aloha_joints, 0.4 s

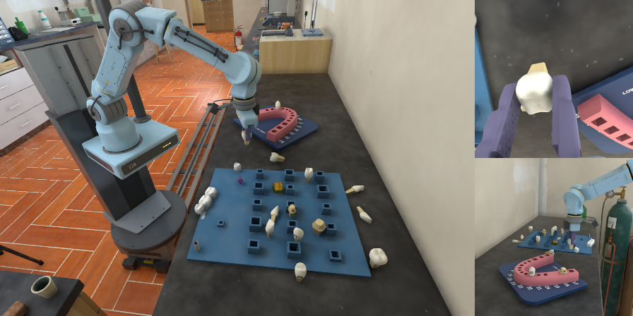R joints -8 38 14 81 -30 73 -47, 617 161 91, 0 0 -100, -76 64 0, 28. Torso joints 451. Camera 1017 -368 491, -51 61 -61, 79 61 -6
[-0.137, 0.669, 0.243, 1.417, -0.527, 1.271, -0.812, 0.39, 0.451]

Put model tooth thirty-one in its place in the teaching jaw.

[-0.281, 0.825, 0.321, 1.102, -0.677, 1.475, -1.165, 0.01, 0.451]
